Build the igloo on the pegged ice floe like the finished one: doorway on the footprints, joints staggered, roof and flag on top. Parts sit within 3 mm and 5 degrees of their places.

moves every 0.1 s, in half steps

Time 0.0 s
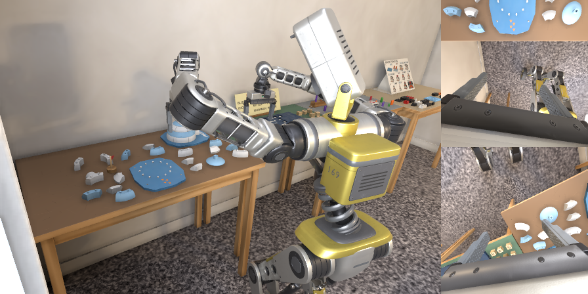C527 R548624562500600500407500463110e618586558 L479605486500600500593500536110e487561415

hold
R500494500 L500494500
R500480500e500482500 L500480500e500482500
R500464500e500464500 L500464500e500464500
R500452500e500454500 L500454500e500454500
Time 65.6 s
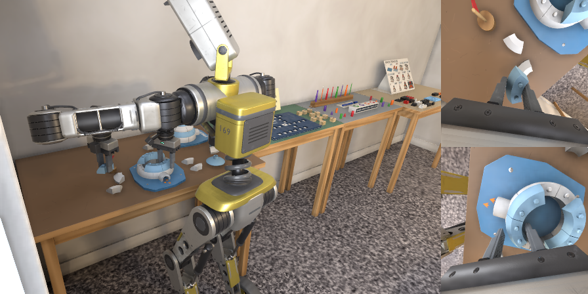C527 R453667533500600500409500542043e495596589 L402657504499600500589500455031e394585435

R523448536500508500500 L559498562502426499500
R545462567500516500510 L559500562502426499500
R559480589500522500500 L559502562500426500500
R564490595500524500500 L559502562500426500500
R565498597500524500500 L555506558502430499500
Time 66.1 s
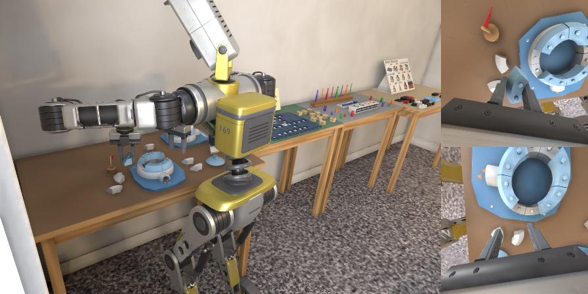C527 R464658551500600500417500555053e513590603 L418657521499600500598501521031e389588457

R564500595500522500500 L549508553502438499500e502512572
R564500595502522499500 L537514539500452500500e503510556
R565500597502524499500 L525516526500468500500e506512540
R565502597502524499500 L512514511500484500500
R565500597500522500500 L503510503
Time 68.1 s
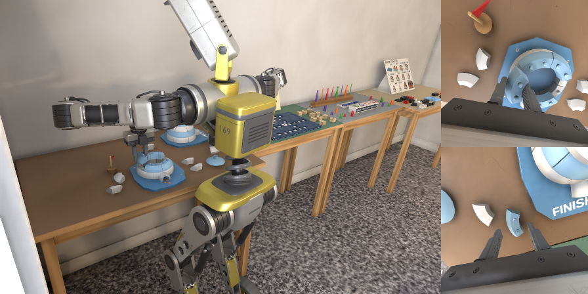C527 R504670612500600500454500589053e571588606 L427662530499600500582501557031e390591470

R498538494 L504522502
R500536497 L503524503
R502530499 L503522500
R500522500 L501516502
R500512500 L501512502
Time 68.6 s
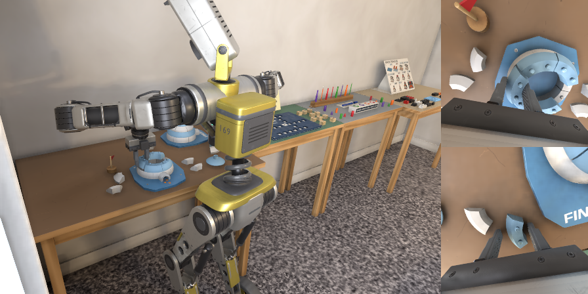C527 R504679611500600500454500589053e568591606 L427667531499600500582501557031e391594472

R500506500500500500473 L501510502
L500508500
L500508500
L500508500
L500508500
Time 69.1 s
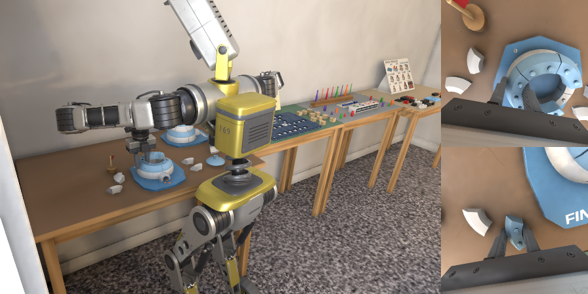C527 R504680611500600500454500589031e568591607 L428670531499600500582501557031e391596472

hold
hold
L500500500
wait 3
R499474498500498500500 L500500500500500500512
R495448494500496500500
R484422482500486500500
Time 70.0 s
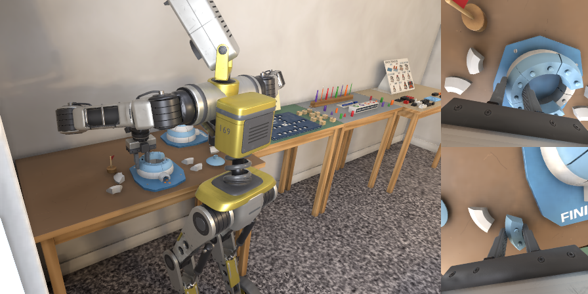C527 R504674611500600500453500588031e569589606 L428670531499600500582501557031e391596472

R471410467500474500500
R456420446500458500500 L500498500
R439442426499444498500 L500492500
R429470416499434498500e421490521 L500470500
R427490413500432500500e408492519 L495448497
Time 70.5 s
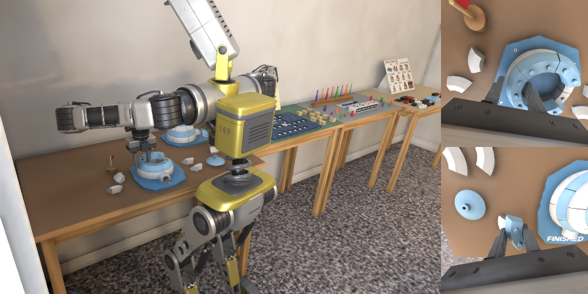C527 R491657595500600500421500561031e559585609 L428667531499600500582501557043e391595472

R426498411498432501500 L473440487
R424498410498432501500 L445448473500500500513
R424500410500430500500 L422474462
R426502411500430500500 L411506455499498498500
R424500412498432501500 L426534464e502498445
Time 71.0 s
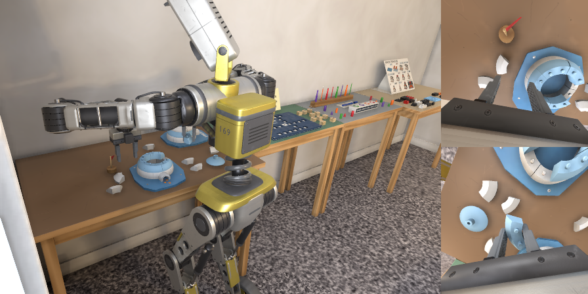C527 R471657571500600501400500500031e530586609 L412658523499600500582500558056e389589456

R425500414498432501500 L453550477
R431504417498436501500 L477550488500500500500
R440510425500442500500 L490540495
R454514444500458500500 L497526500
R471518467500474503500 L501514502
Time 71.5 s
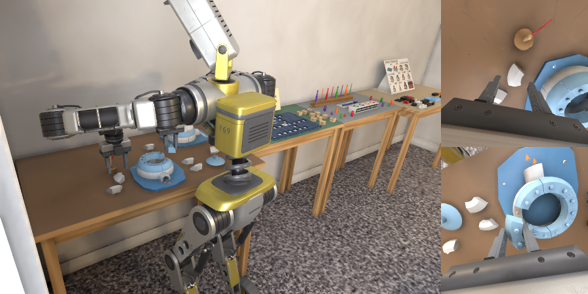C527 R454658550501600500414501448031e505588599 L406669520500600500582500558056e390592453

R485516486500488503500 L500506500
R496510495500496500500 L500502500
R500506500
hold
hold
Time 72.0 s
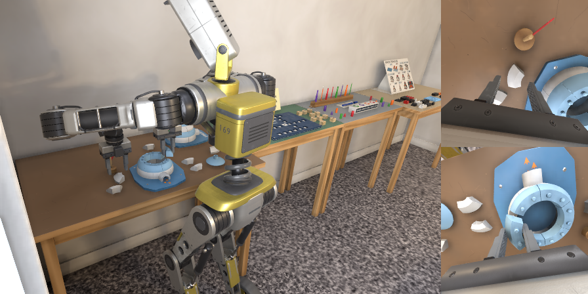C527 R452661548500600500418500443031e503590597 L406670520500600500582500558056e390592453

hold
R500506500 L500514500
R499514498 L500528500
R499522498 L500536500
R497524497 L500536500
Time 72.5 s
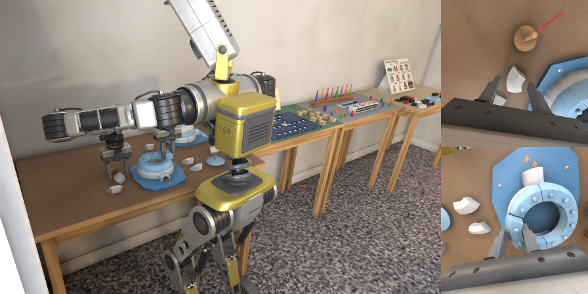C527 R452664548500600500417500444031e502591596 L406676520500600500582500558056e390594454

R497522497 L500528500
R497518497 L500520500
R499512498 L500512500
R500508500 L500506500500500500473
R500508500
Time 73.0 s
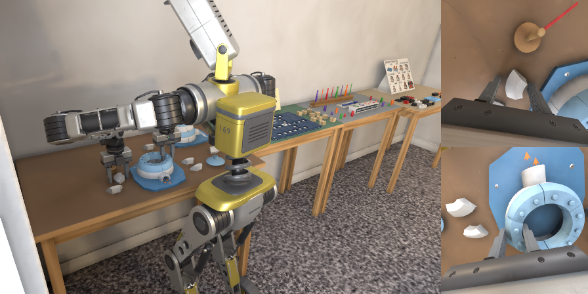C527 R451668547500600500418500443031e502594595 L405680520500600500582500558042e391596455

R500508500
R500508500
R500508500
hold
hold
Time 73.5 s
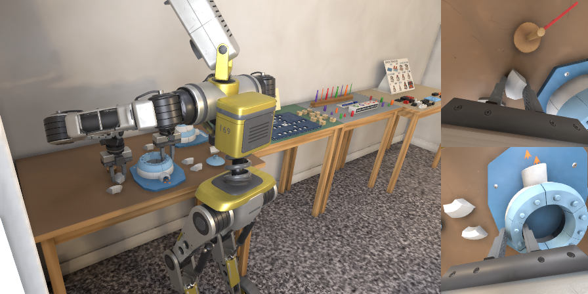C527 R451670547500600500417500444031e502595595 L406679520500600500582500558034e391596455

R500502500500500500512
hold
hold
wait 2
R500498500
hold
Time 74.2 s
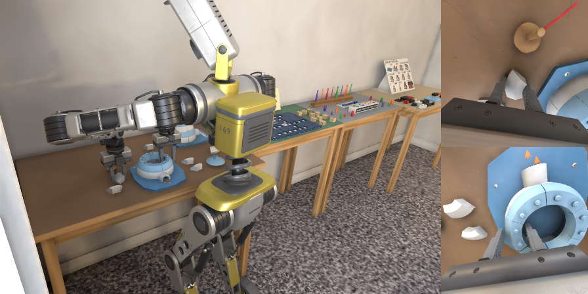C527 R451670547500600500418500443043e502595595 L405680520500600500582500558034e391596455

R498496501
R498490501
R501470502
R504450502500504500500
R512452508500526500500
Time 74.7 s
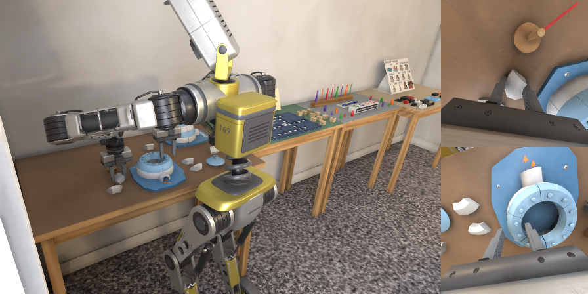C527 R452662548500600500416500446043e502591596 L405680520500600500582500558034e391596455

R522470516500550500513
R528486520500562500500
R528494520500566500500 L500496500
R528496520500566500500 L502474499
R530498522500566500500 L504446502500498500500
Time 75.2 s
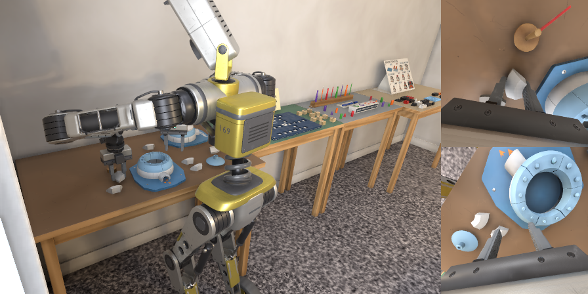C527 R459659553500600500400500502056e510590601 L406676520500600500581500558034e391596455

R531500521500566500500 L514414504500492500500e495464494
R531502521499566498500e534500515 L529398509500486500500e493456501
R530502522499566498500 L557408517500472500500
R530504522500568500500 L585434524499458498500
R530510522500568500500 L600468530499450498500
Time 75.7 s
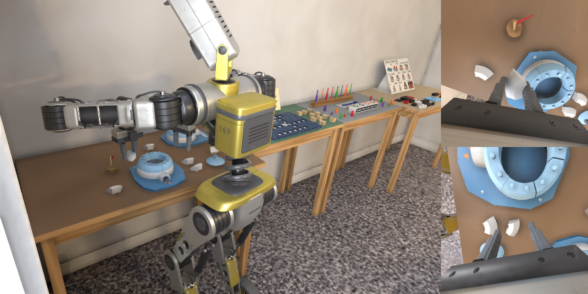C527 R467660559500600500420500560056e520591606 L420654525500600500564500577034e389588458

R528516520500564500500 L598496531500450500500
R526522517500556500500 L575514522500460500500
R523528514500548500500 L547520515500474500500
R515532511500532500500 L524518506
R508532506500518500500 L505512503
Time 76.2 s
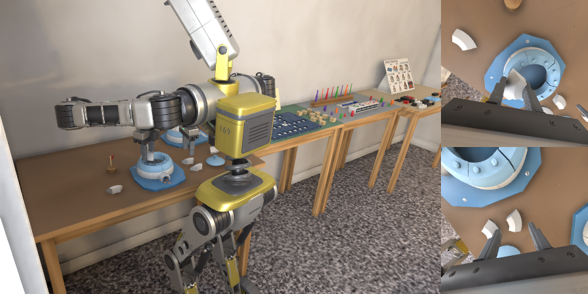C527 R473666563499600500451500587056e528596607 L435657529499600500543501590034e391592473

R503524503 L500508500502500499500
R500514500 L499504498
R499506498
hold
hold
hold
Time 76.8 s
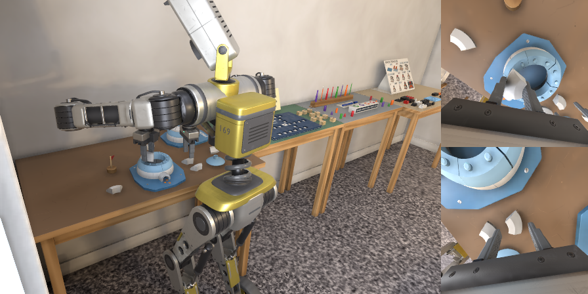C527 R473669563499600500454500589056e529598607 L435658529500600500543500590034e391593472

R500514500 L498506501500502500500
R500530500 L498512501500504500500
R500538500 L501512502500504500500
R500536500 L500510500
R500528500 L500510500
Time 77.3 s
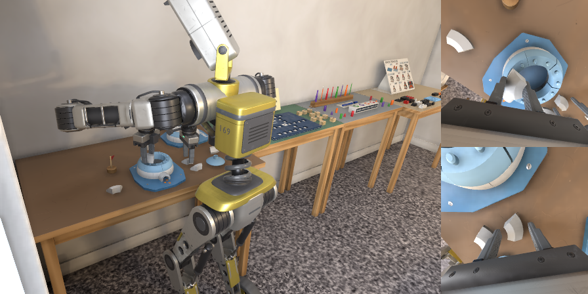C527 R473677563499600500454500589056e528602606 L435660529500600500545500589034e391594473

R500520500 L500508500
R500510500 L500508500
R500506500502500499473 L500508500
L500508500
L500506500
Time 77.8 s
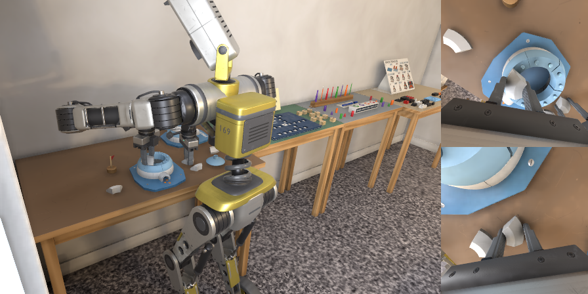C527 R473680563500600501454500589034e528603605 L434663529500600500545500589034e391595473

L500504500
hold
hold
L500502500500500500512
hold
L500500500
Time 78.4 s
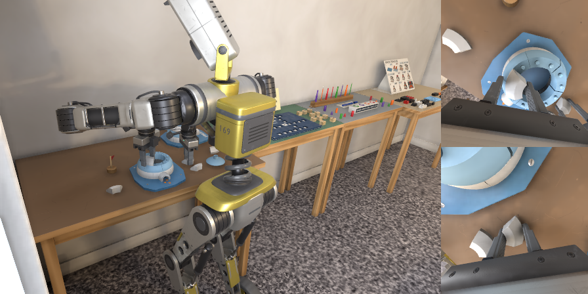C527 R473680563500600500454500589034e528603605 L434663529500600500545500589046e391596473

hold
L500498500
L500498500
L500496500
L500496500
R500486500 L500482500
R499462498500502500500 L500458500e496472501
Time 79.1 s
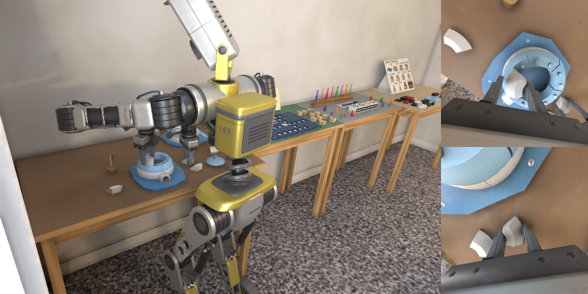C527 R473679563500600500454500589034e528603605 L435661529500600500545500589046e391595473

R492432497500508500500e495462510 L487446488500486500500
R483408493500516500500e485454507 L466454466500464500500
R464404483500532500500e465458499 L450470448500446500510
R444418475499552498500 L442486439500438500500
R430446468499564498500 L439496439500436500500
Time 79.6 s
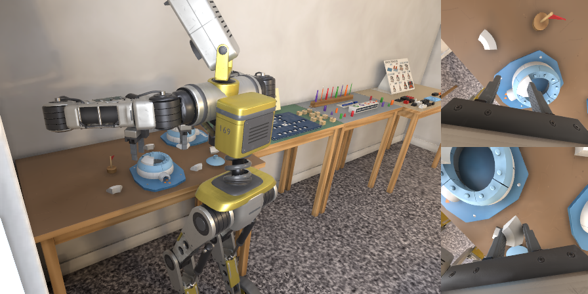C527 R466657560500600500477500597034e521593606 L425651519500600501511500599056e389588457

R425476465500568500500 L439504439499434498500
R426496466500568500500 L441516438499436498500
R430506468500564500500 L441536438500436500500
R444512475501552502500 L450550448498446501500
R460516482501536502500 L466560466498464501500
